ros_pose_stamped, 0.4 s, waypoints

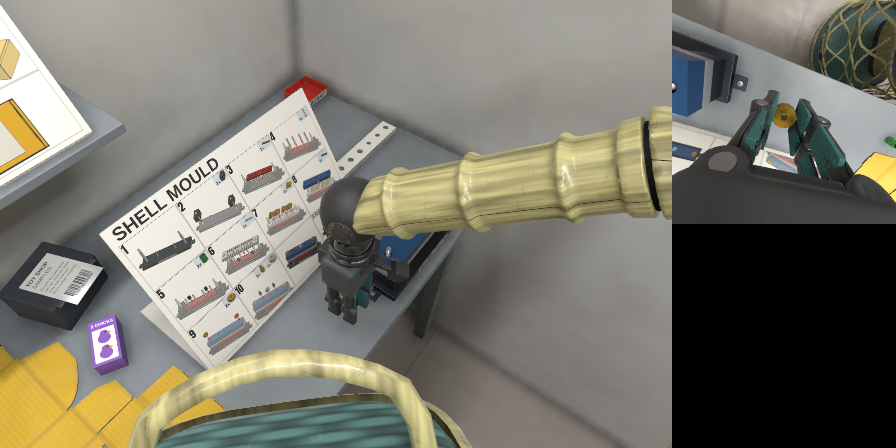R 478 55 81, 0 0 -100, -93 38 0, 25. Camera 83 -4 778, 62 13 -78, 20 -98 0
pose: {position: {x: 0.4784, y: 0.0550, z: 0.0810}, orientation: {x: 0.557, y: -0.830, z: -0.001, w: 0.001}}
gripper: {position: 0.0245}

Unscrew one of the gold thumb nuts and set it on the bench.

pose: {position: {x: 0.4774, y: 0.0554, z: 0.0247}, orientation: {x: 0.456, y: -0.890, z: -0.001, w: 0.001}}
gripper: {position: 0.0169}
